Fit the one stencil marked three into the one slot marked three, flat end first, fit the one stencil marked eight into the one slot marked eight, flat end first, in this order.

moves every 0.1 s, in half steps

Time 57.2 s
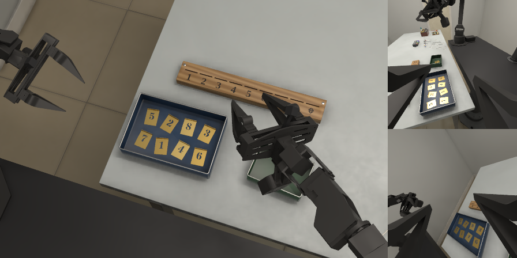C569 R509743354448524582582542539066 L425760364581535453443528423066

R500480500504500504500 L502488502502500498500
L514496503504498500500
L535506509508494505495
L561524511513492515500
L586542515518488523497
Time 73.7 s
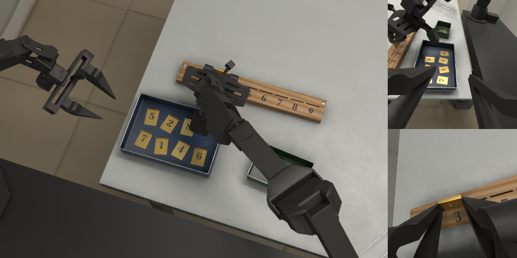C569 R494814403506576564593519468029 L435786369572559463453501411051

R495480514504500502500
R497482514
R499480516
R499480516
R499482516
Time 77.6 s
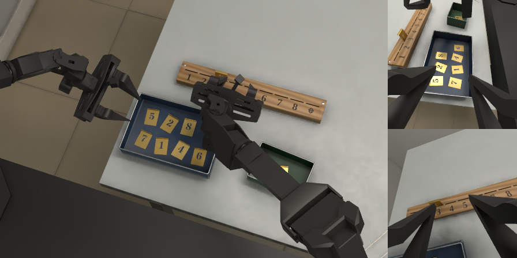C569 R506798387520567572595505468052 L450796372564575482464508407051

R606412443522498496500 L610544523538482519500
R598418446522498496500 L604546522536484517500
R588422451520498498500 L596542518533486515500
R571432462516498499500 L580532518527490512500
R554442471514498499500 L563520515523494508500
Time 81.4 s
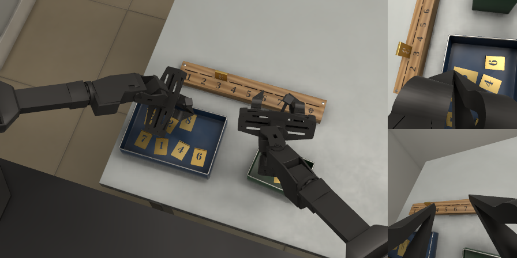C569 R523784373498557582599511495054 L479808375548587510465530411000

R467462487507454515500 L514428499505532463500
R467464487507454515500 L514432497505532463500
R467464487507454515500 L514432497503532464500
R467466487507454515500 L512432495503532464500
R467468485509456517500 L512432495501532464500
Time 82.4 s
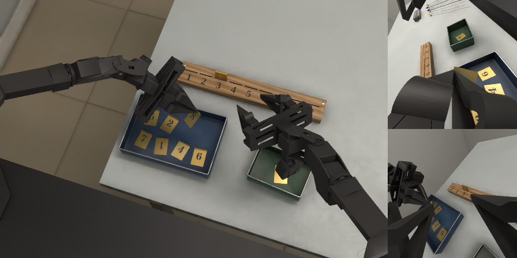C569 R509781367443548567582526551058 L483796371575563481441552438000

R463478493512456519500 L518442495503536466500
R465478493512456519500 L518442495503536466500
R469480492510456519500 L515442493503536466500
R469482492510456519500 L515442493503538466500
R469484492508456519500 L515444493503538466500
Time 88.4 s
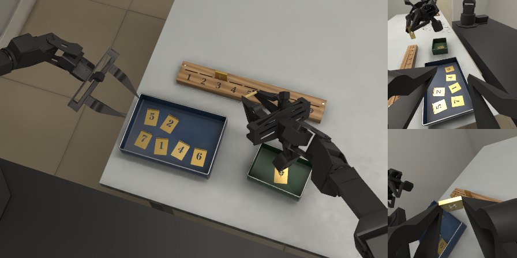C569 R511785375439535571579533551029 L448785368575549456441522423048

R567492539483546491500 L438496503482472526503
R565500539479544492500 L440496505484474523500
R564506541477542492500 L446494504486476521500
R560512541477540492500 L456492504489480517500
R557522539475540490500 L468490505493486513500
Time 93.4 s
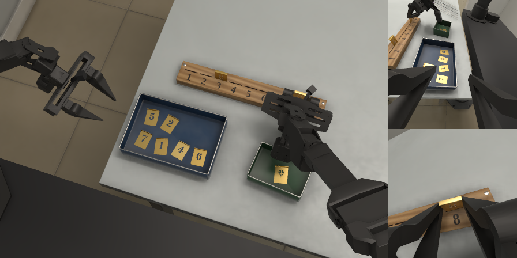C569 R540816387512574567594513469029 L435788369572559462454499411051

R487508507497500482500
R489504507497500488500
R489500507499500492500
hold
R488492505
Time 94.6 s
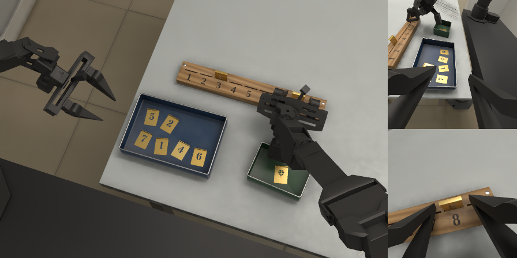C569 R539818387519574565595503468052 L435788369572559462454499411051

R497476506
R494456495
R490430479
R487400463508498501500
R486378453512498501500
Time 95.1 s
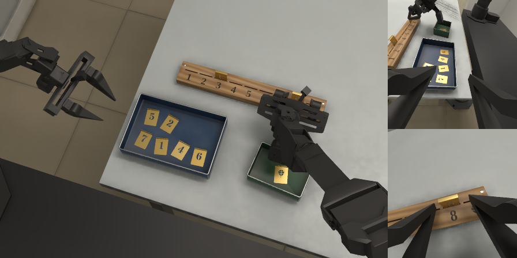C569 R539814384520574564595503467052 L435788369572559462454499411051

R496376446518498499500
R509378443524498496500
R521380442528500494500
R525382442529500492500
R520396450527498492500
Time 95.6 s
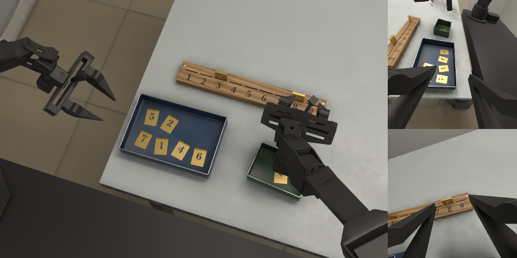C569 R541797374522567571595503468052 L435788369572559462454499411051

R513414461524498494500
R506440475
R503458488
hold
hold
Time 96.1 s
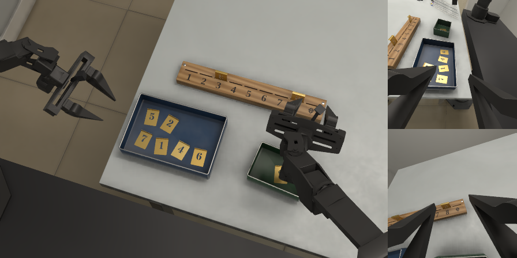C569 R543787368524559577595503468052 L435788369572559462454499411051

hold
hold
hold
hold
hold
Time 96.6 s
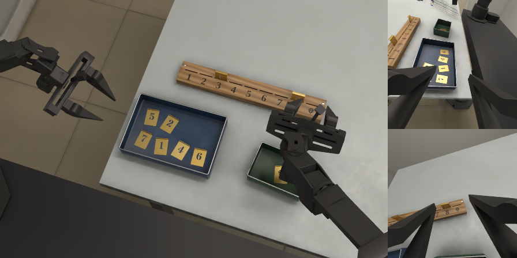C569 R543787368524559577595503468052 L435788369572559462454499411051

hold
hold
hold
hold
hold
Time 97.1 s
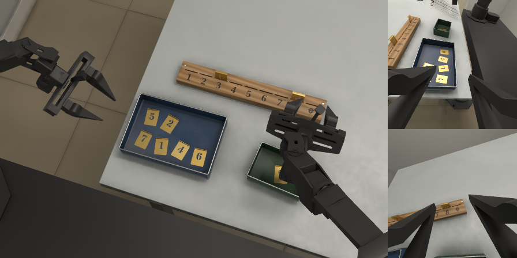C569 R543787368524559577595503468052 L435788369572559462454499411051

done
